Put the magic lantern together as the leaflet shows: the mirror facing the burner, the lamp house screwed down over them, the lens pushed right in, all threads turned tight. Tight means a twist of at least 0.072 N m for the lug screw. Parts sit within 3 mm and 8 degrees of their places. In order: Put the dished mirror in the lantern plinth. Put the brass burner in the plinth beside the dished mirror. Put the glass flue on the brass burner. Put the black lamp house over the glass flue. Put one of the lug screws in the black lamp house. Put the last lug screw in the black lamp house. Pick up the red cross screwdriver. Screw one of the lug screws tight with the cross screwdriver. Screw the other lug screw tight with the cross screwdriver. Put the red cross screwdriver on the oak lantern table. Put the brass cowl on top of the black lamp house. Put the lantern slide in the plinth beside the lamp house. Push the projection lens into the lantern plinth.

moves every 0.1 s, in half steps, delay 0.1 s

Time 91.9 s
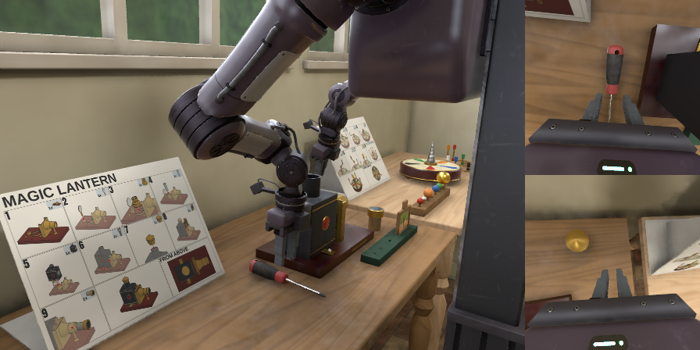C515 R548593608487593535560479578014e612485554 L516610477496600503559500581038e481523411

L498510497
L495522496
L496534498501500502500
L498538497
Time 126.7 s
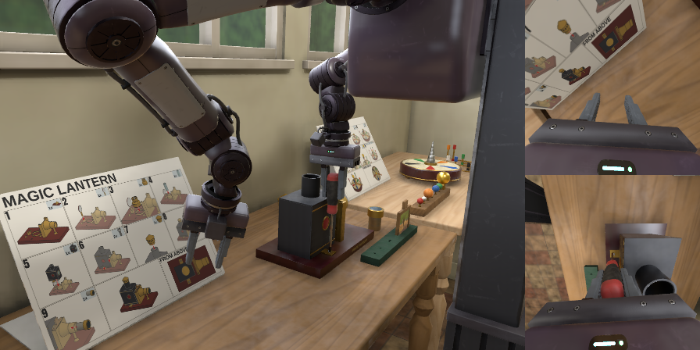C515 R545580506502600499420502560029e587478557 L475593437476595520596520519044e463488361

R501498502500610500500
R503500500500610500500e510508497
R502500499503612500500
R500498500503612500500
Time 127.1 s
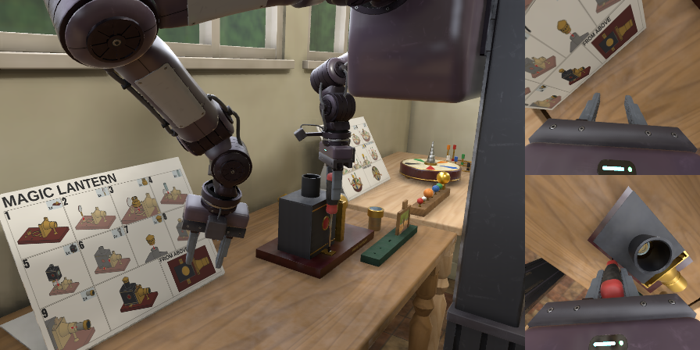C515 R545580506501600497492503600029e591481557 L475593437476595520596521519044e463488361

R501498502500610500500
R503500500500610500500e507506500
R504500499502612499500
R503498500502612499500
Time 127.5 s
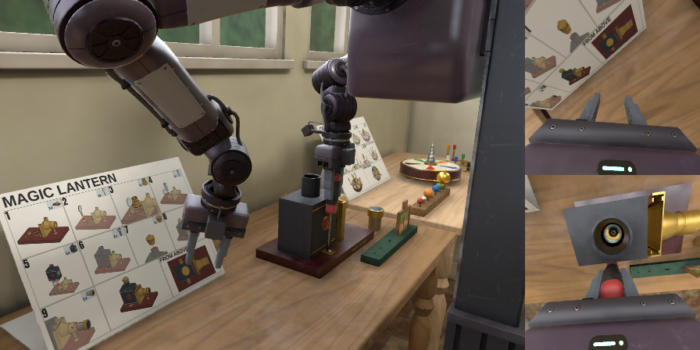C515 R545580506499600498570502572029e593483556 L475593437476595520596520519044e463488361

R503498500500612497500
R503500498499612498500e499508498
R506500498499610498500
R506498498499610498500
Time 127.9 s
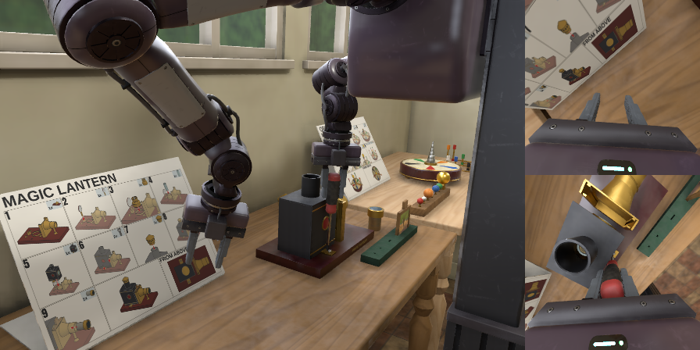C515 R544580506498600500599502483029e595486556 L475593437476595520596520519044e463488361

R505498497499612498500
R505500497499612498500e494508499
R503500498499612498500
R503500498499612498500
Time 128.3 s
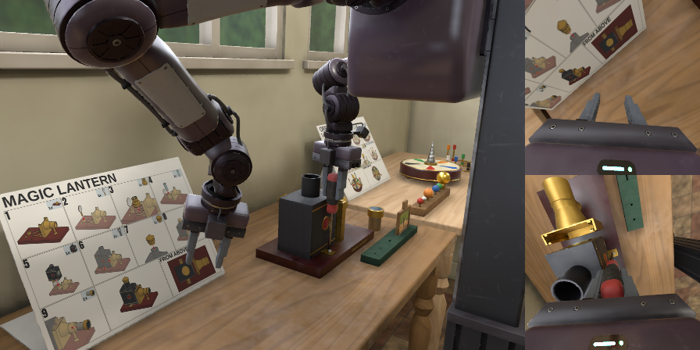C515 R545580506498600502552503415029e595488555 L475593437476595520596521519044e463488361

R503500498497610500500
R500498497498604501500e501504502
R502498496498564501500
R502498496497522500500
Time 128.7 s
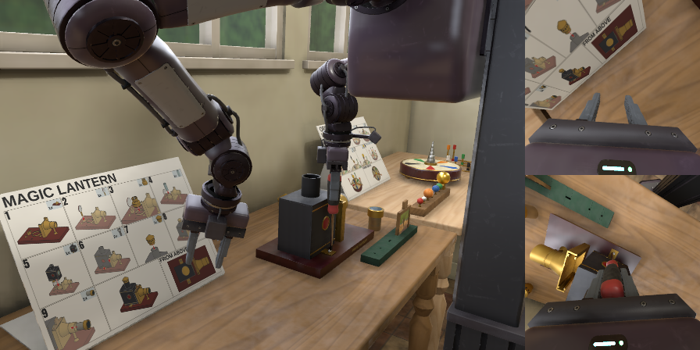C515 R545580506500600503477503403029e594490555 L475593437476595520596521519044e463488361

hold
hold
hold
hold
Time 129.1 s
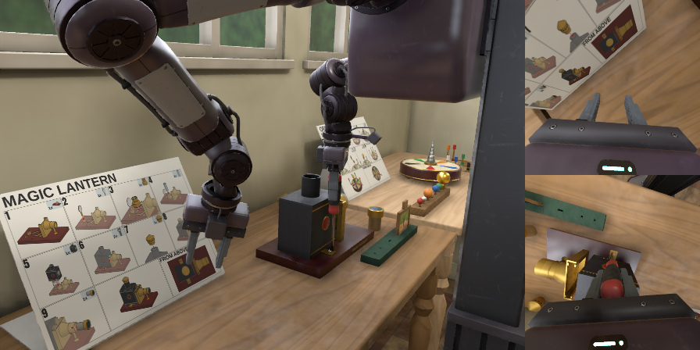C515 R545580506501600502473502404029e594490555 L475593437476595520596521519044e463488361

R498498501500500503500
hold
R497498500
hold
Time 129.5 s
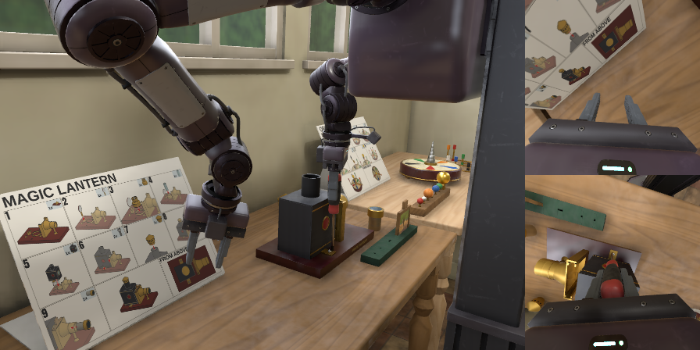C515 R545580506501600502473502404029e594490555 L475593437476595520596521519044e463488361

hold
hold
R500498497500492503500
R502496499500484503500
R502494499500488503500
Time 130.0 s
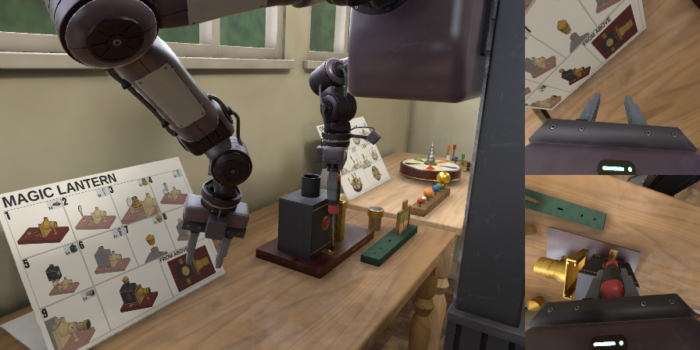C515 R545580506501600502475502403029e594490555 L475593437476595520596521519044e463488361

R500492497
hold
R502498499
hold
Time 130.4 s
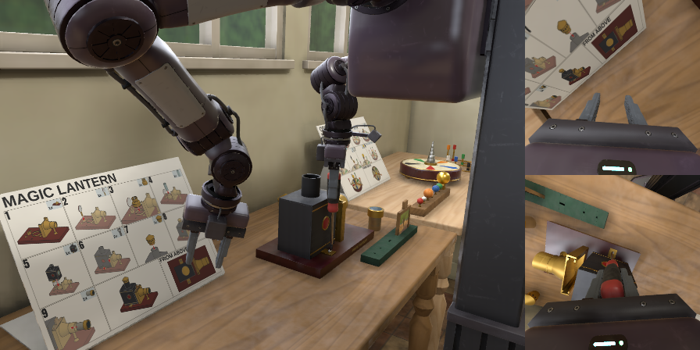C515 R545579506499600501480501402029e595489555 L475593437476595520596521519044e463488361

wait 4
R503498498
hold
hold
hold
R503488500
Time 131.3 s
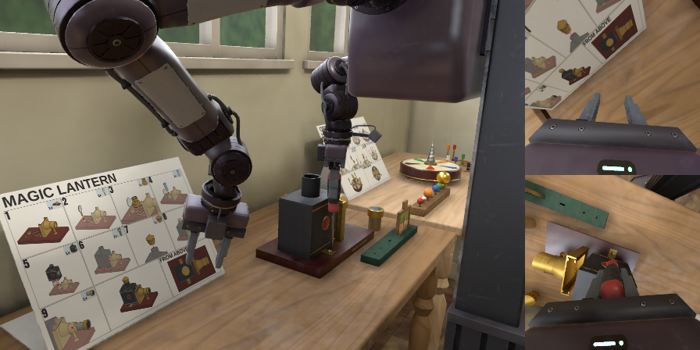C515 R545579506499600501480501402029e595489555 L475593437476595520596521519044e463488361

R502480499500496500500e489480505
R504482495500476500500e486474508
R504488492498456501500e495482503
R505494489498442501500
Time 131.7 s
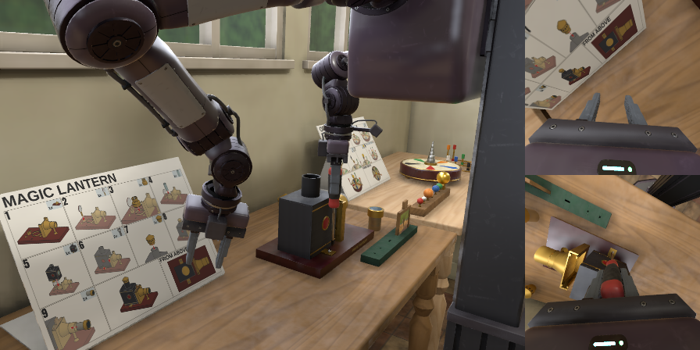C515 R545576505499600501493501400029e594486556 L475593437476595520596521519044e463489361

R505498489498438501500
R505500489498436501500
R504500492498436501500
R504498492501436502500
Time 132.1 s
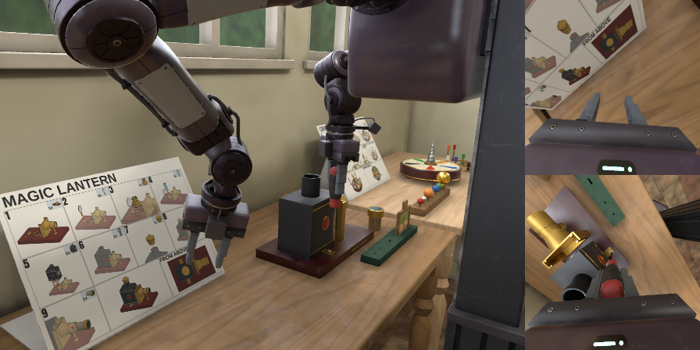C515 R546576503498600499540500408029e594485556 L475593437476595520596521519044e463488361

R504498492501436502500
R504498492501436502500e491492501
R503496493501436502500
R501496494503436500500
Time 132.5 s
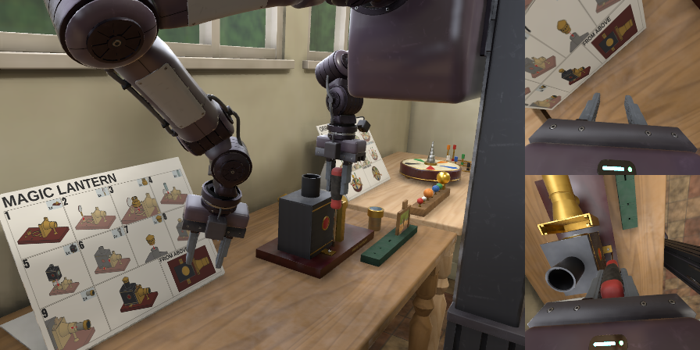C515 R546576502498600499579501439029e594484556 L475593437476595520596520519044e463488361

R503498493502438499500
R503496493502436499500
R502496496503436500500
R502496496503436500500
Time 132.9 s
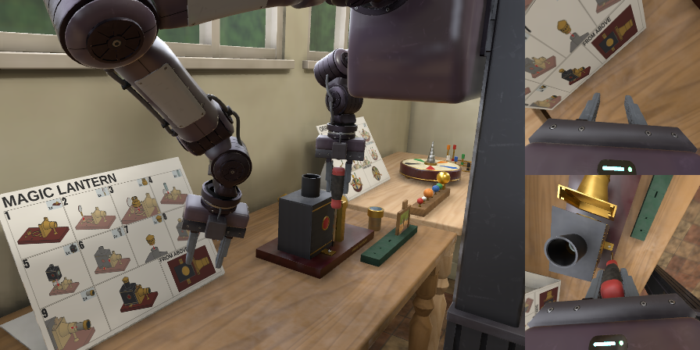C515 R546575501499600500599501490029e591483556 L475593437476595520596521519044e463488361

R502496496502436499500e483490500
R502498496502436499500
R502498496500436500500
R502498496500436500500
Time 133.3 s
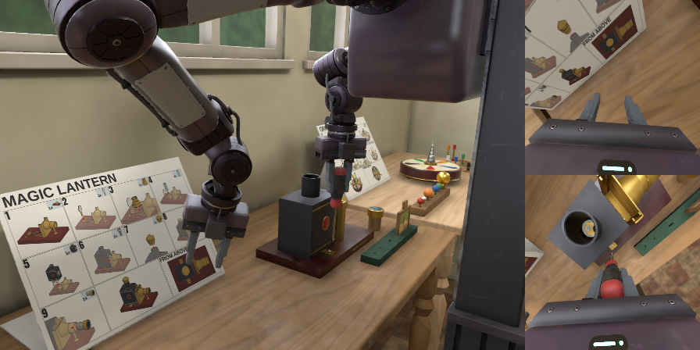C515 R546575500499600500595500532029e588482556 L475593437476595520596521519044e463488361

R503496498502436499500
R503496498502436499500
R502498499500436500500e489488498
R502498499500436500500
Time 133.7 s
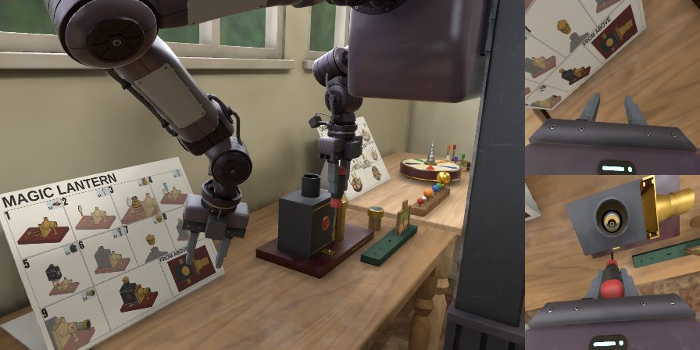C515 R546575500500600501568500574029e587482556 L475593437476595520596521519044e463488361

R502498499500436500500
R503498500500436500500
R501498502500436500500
R501498502500436497500
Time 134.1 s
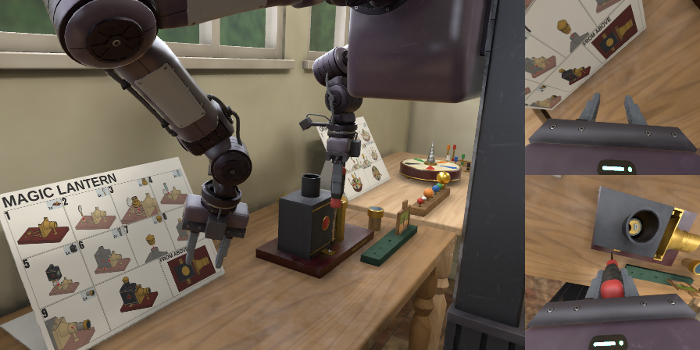C515 R546574500500600501524499597029e586480556 L475593437476595520596520519044e463488361

R501498502500436497500
R501498502500436500500
R501498502500438500500e497488502
R502498503500436500500
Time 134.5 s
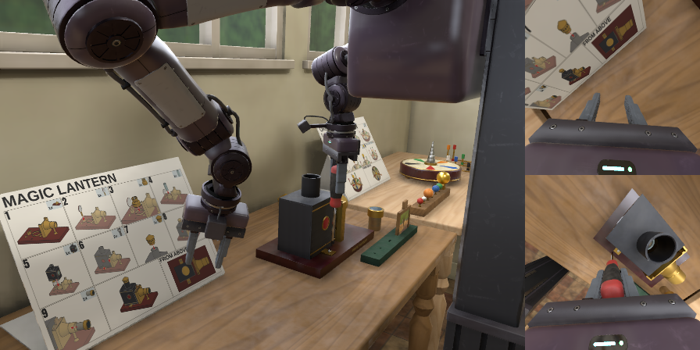C515 R546574501501600501476499597029e585479556 L475593437476595520596520519044e463488361

R502496503499436498500
R501496504499436498500
R499498506500436500500
R501498504500436500500
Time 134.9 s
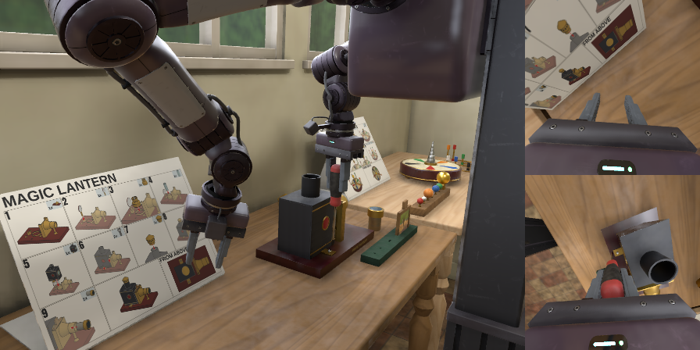C515 R546574502501600501432500574029e584476557 L475593437476595520596521519044e463488361

R501498504499436498500e497488502
R500496507499436498500
R501496509499436498500
R501498509498436501500
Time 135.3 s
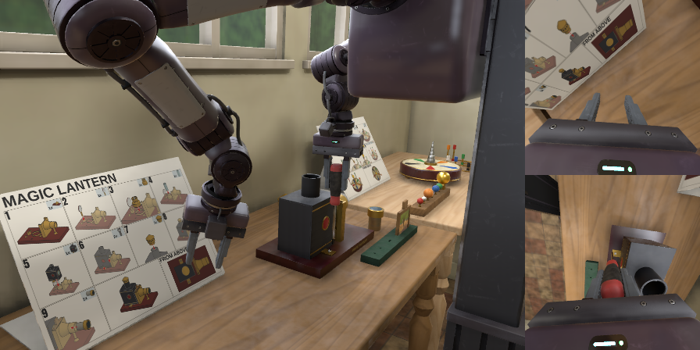C515 R546574503502600501405501532029e584474557 L475593437476595520596520519044e463488361

R499498508498436501500
R501500509500438500500
R501504509499446498500
R501508504500468500500
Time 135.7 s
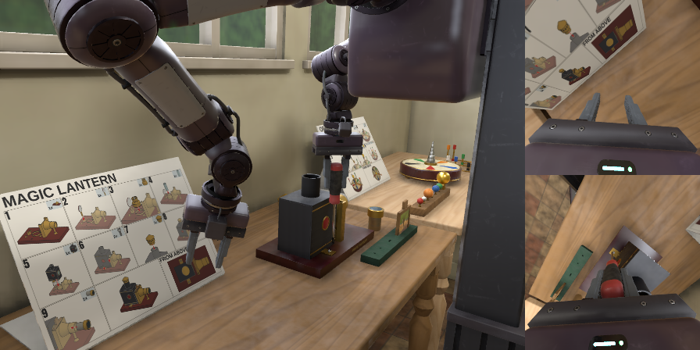C515 R546574505501600501401501485029e586473557 L475593437476595520596521519044e463488361

R500510500500488500500
R502506499
hold
hold
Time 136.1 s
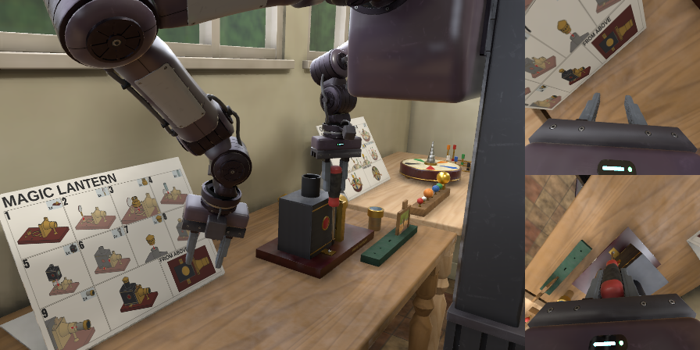C515 R545576506501600501403502476029e586473557 L475593437476595520596521519044e463488361

R502506499504538502500
R499514498506576505500
R499514498505586504500
R500508500503580500500
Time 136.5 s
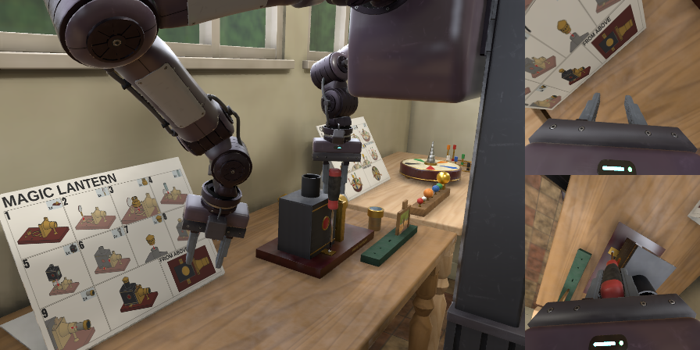C515 R545578506500600503402500521029e585477557 L475593437476595520596521519044e463488361

R502504499501550502500
R502502499
R503504498500502500500
R503506498
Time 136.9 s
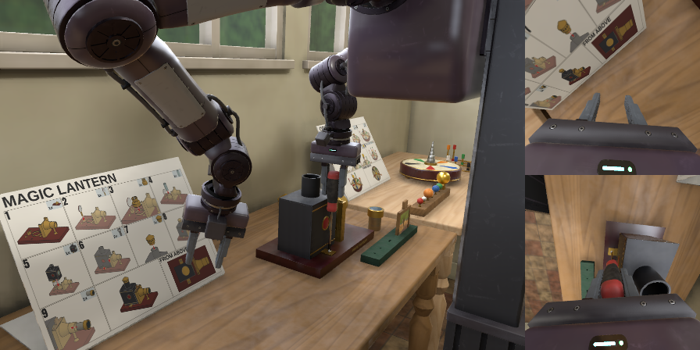C515 R545579506501600504409499542029e585478556 L475593437476595520596521519044e463488361

R502506499
R502504499500506500500
R502504499498542501500
R502502499498580501500
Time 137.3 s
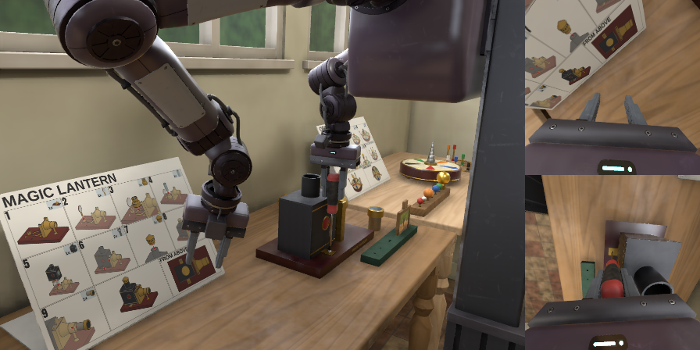C515 R545580506501600504412499547029e584479556 L475593437476595520596521519044e463488361

R502502499498596501500
R502502499500598500500e506508501
R502502499500600500500
R503502498500600500500
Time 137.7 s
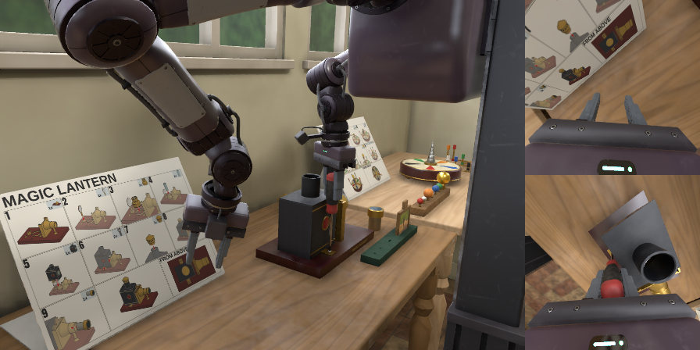C515 R545580506504600502465500594029e586481556 L475593437476595520596521519044e463488361

R503502498501598502500
R503500498498600501500e514504500
R502502499498600501500
R502502499500600500500
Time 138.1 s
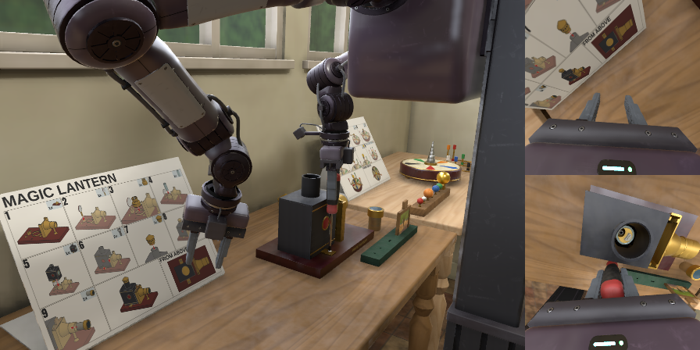C515 R545580506504600499540499592029e589483556 L475593437476595520596520519044e463488361

R502500499500598500500
R502500499500598500500
R502502499500598500500
R502502499498592501500e513500498
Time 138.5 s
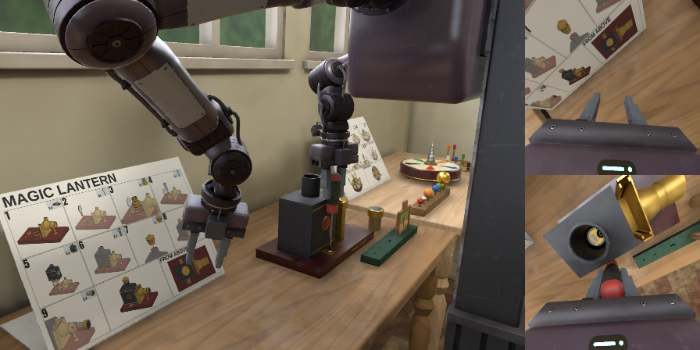C515 R545580506502600497592499540029e593485556 L475593437476595520596521519044e463489361

R502500499500558500500
hold
hold
hold
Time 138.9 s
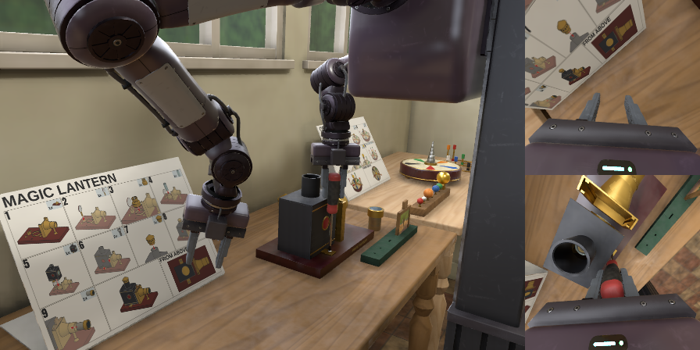C515 R545580506501600496600499506029e594485556 L475593437476595520596520519044e463488361

R502502499498526501500
R503502498498550501500
R503502498500536500500
R502502499500512500500
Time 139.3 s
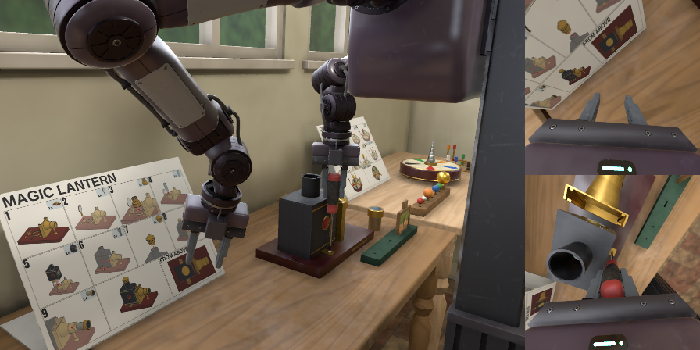C515 R545580506500600496599500484029e596485556 L475593437476595520596521519044e463488361

hold
hold
R502504499500528500500
R502504499500550500500
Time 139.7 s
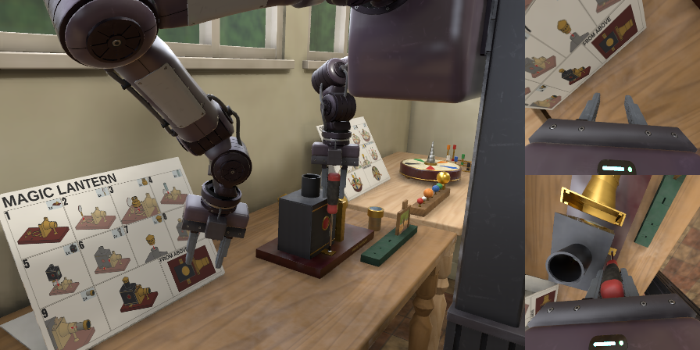C515 R545580506500600496596499473029e596486556 L475593437476595520596520519044e463488361

R502504499498536501500
hold
hold
R502504499500528500500
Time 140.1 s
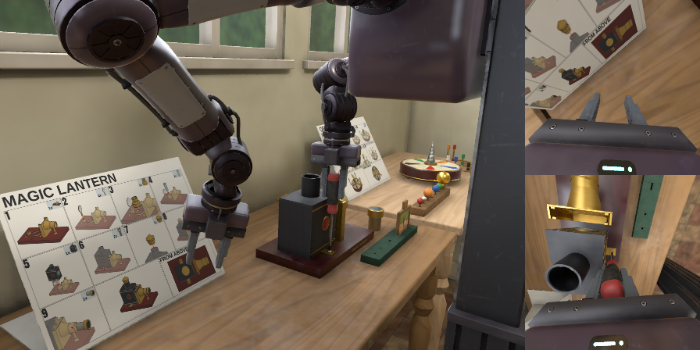C515 R545580506499600496591499458029e597486555 L475593437476595520596521519044e463488361

R502504499500550500500
R503504498500536500500
hold
hold
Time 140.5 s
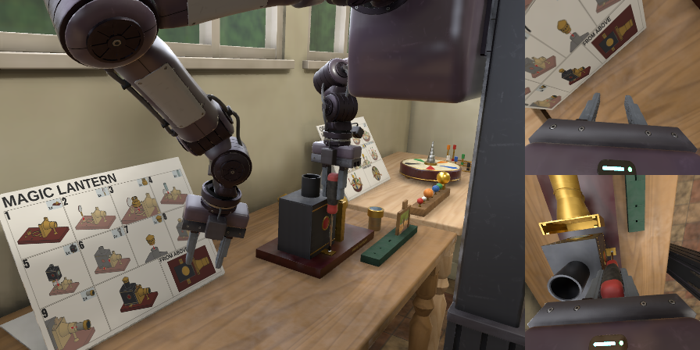C515 R545580506498600497578500438029e598487555 L475593437476595520596521519044e463488361

hold
R502504499498524501500
R502504499498548501500
R502504499498556501500
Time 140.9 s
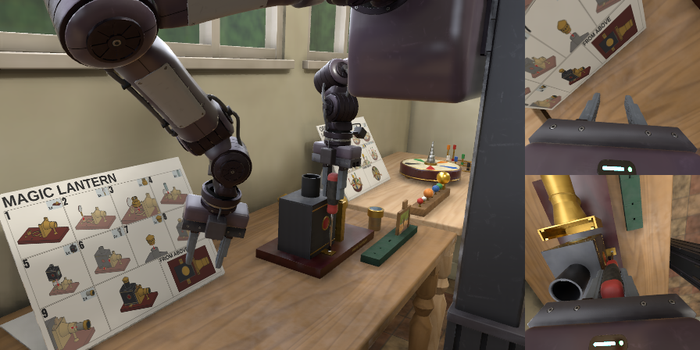C515 R545580506498600497570500428029e598487555 L475593437476595520596521519044e463488361

R502504499498552501500e502500499
R500504497500534500500
hold
hold
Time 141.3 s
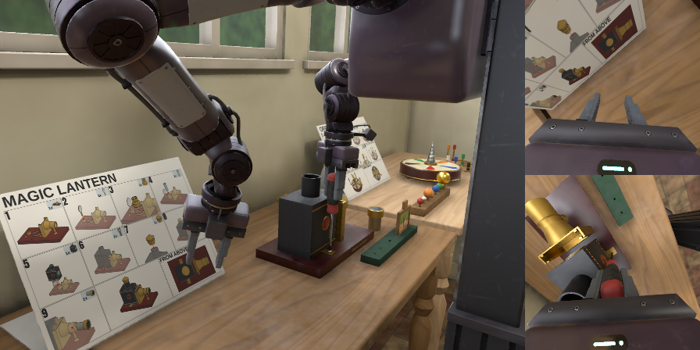C515 R545580506497600498544500410029e598487555 L475593437476595520596521519044e463488361

hold
R502504499498524501500
R502504499498548501500
R503504498498556501500
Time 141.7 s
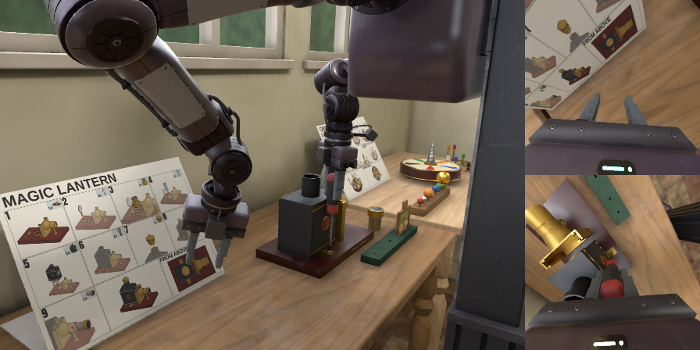C515 R545580506497600499533500405029e598488555 L475593437476595520596521519044e463488361

R502504499498552501500
R502504499498532501500
R500504497498512501500
hold
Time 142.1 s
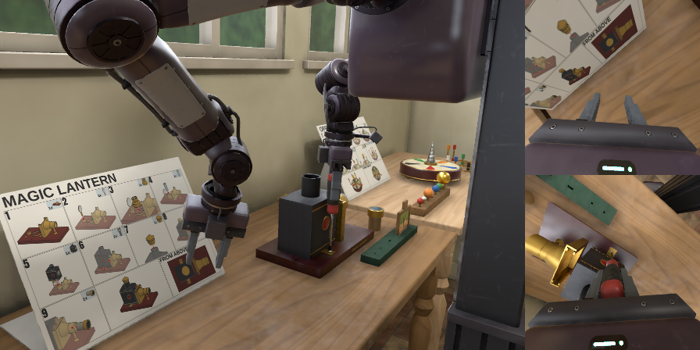C515 R545580506496600500503500400029e599489555 L475593437476595520596521519044e463488361

hold
R502504499498534501500
R502504499498562501500
R500504497498544501500
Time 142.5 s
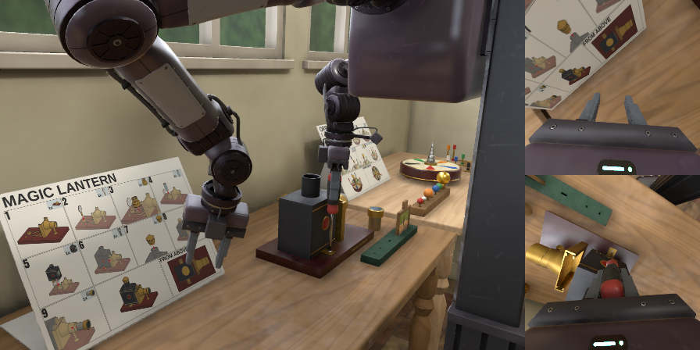C515 R545580506496600500479500402029e599490554 L475593437476595520596521519044e463488361

hold
hold
R502496499
R503490498498494501500
